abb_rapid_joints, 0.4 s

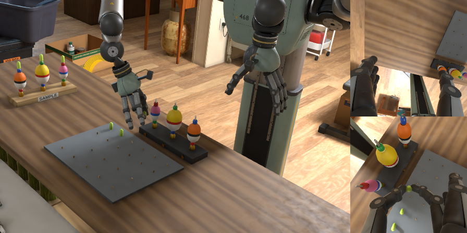R joints 96 54 -117 102 -54 26 117, 469 -214 135, -18 46 -87, 93 38 1, 7, tips 0 -13 145, 23 89 140, 0 12 147, -23 83 143. L joints 132 31 -125 104 -71 32 -113, 527 189 346, 0 0 -100, 0 -100 0, 126, tips 0 76 145, 23 -74 147, 0 -74 147, -23 -74 147. Torso joints 798. Base. Camera 1560 603 844, -75 -47 -46, -57 82 8
T_ROB_R: MoveAbsJ [96.3,54.1,-117.5,101.6,-53.9,25.7,117.0], vmax, fine, tool0;
T_ROB_R: g_MoveTo 6.8;
T_ROB_R: Set_thumb [0.0,-12.7,145.1];
T_ROB_R: Set_index [23.0,88.9,140.1];
T_ROB_R: Set_middle [0.0,11.8,147.0];
T_ROB_R: Set_ring [-23.0,83.3,143.0];
T_ROB_L: MoveAbsJ [131.9,30.6,-124.7,103.7,-71.0,31.6,-112.5], vmax, fine, tool0;
T_ROB_L: g_MoveTo 126.1;
T_ROB_L: Set_thumb [0.0,75.7,144.9];
T_ROB_L: Set_index [23.0,-74.1,146.5];
T_ROB_L: Set_middle [0.0,-74.0,146.5];
T_ROB_L: Set_ring [-23.0,-74.0,146.5];
Set_torso [798.1];
Set_base [0.0,0.0,0.0];

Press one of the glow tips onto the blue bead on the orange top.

T_ROB_R: MoveAbsJ [100.3,47.5,-112.9,107.1,-59.6,28.9,118.6], vmax, fine, tool0;
T_ROB_R: g_MoveTo 0.0;
T_ROB_R: Set_thumb [0.0,2.6,138.2];
T_ROB_R: Set_index [23.0,82.3,143.7];
T_ROB_R: Set_middle [0.0,-12.4,135.1];
T_ROB_R: Set_ring [-23.0,79.1,144.3];
